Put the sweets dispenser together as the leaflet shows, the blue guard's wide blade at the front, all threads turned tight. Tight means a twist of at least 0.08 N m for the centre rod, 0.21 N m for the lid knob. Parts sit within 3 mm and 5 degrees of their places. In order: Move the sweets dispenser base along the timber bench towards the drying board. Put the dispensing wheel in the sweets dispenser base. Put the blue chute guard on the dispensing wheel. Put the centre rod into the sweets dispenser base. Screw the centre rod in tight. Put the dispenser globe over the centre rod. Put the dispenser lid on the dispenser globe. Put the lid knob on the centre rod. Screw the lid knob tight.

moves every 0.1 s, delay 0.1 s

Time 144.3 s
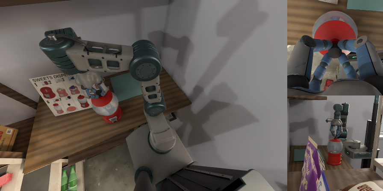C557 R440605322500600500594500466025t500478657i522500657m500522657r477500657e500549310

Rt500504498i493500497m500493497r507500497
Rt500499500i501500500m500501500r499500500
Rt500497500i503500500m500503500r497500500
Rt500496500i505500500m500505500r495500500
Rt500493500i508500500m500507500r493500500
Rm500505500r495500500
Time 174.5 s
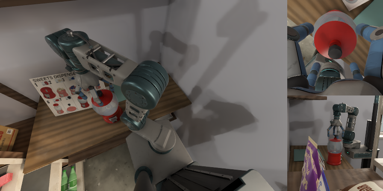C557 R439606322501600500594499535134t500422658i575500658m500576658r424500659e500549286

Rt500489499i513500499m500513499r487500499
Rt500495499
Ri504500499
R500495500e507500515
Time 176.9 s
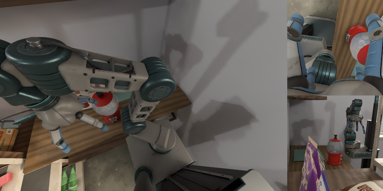C557 R440592277500600500525500597160t500406658i593500658m500594657r406500658e506551292

hold
hold
hold
hold
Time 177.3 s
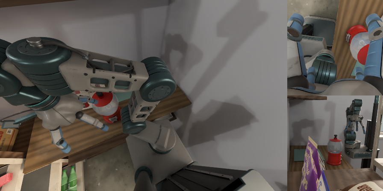C557 R440592277500600500525500597160t500406658i593500658m500594657r406500658e507551292

hold
hold
hold
hold
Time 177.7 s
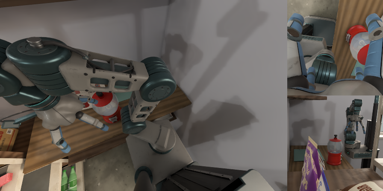C557 R440592277500600500525500597160t500406658i593500658m500594657r406500658e507551292

done
